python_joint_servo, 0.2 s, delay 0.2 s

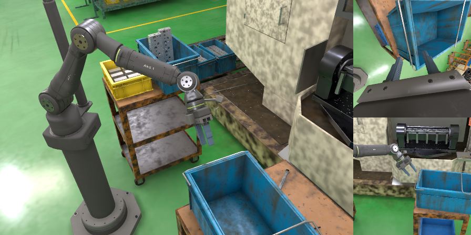R joints -81 45 61 -33 52 149, 235 721 1017, 49 34 -80, 63 50 59, 55. Camera 979 810 1709, -77 -20 -61, -19 98 -7
arm.servo_j([-1.408, 0.793, 1.060, -0.577, 0.899, 2.600])
arm.gripper.move(0.055)

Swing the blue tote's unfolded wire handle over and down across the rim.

arm.servo_j([-1.412, 0.831, 1.047, -0.670, 0.883, 2.755])
